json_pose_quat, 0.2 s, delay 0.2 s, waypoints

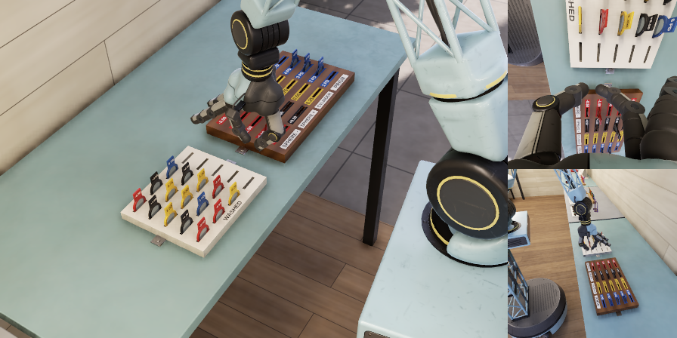R 531 -201 97, 11 -3 -99, 98 -14 11, 11, tips 0 -18 176, 30 124 158, 0 16 178, -30 123 159. Camera 69 738 996, 32 -65 -69, -91 -41 -4
{"arm": {"position": [0.531, -0.201, 0.097], "rotation": [0.048, 0.754, 0.655, 0.032], "gripper": 0.011, "thumb": [0.000, -0.018, 0.176], "index": [0.030, 0.124, 0.158], "middle": [0.000, 0.016, 0.178], "ring": [-0.030, 0.123, 0.159]}}

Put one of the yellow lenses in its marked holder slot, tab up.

{"arm": {"position": [0.526, -0.114, 0.093], "rotation": [0.042, 0.753, 0.655, 0.037], "thumb": [0.000, -0.019, 0.176], "index": [0.030, 0.126, 0.156], "middle": [0.000, 0.015, 0.178], "ring": [-0.030, 0.125, 0.157]}}
